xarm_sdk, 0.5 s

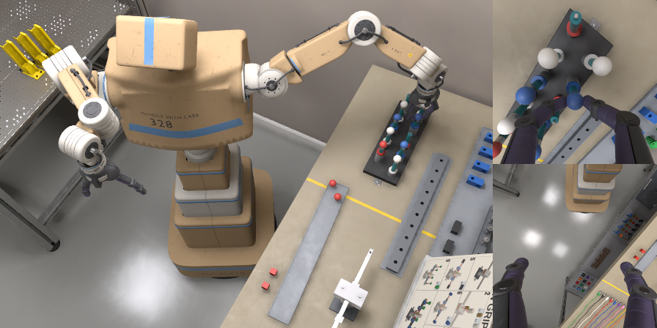R 387 -131 1257, 0 0 -100, 0 100 0, 126, tips 0 -74 146, 0 74 147. L 7 762 977, 1 5 -100, -13 99 5, 17, tips 0 17 145, 0 -16 146. Base. Camera 947 307 2365, -49 -7 -87, 0 100 -8
right.set_servo_cartesian([387.5, -131.1, 1257.3, -179.9, -0.1, 180.0])
right.set_gripper_position(850)
right.move_thumb(0.0, -74.4, 146.1)
right.move_index(0.0, 73.7, 146.7)
left.set_servo_cartesian([6.5, 762.1, 976.8, 177.0, 0.8, -172.5])
left.set_gripper_position(116)
left.move_thumb(0.0, 17.4, 145.3)
left.move_index(0.0, -16.3, 145.6)
base.move(0.0, 0.0, 0.0)

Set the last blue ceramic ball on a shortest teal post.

right.set_servo_cartesian([387.7, -131.0, 1257.1, -179.8, -0.1, 180.0])
right.move_index(0.0, 73.6, 146.8)
left.set_servo_cartesian([6.6, 762.1, 984.5, 177.0, 0.8, -172.5])
left.set_gripper_position(206)
left.move_thumb(0.0, 26.0, 145.9)
left.move_index(0.0, -24.4, 146.5)
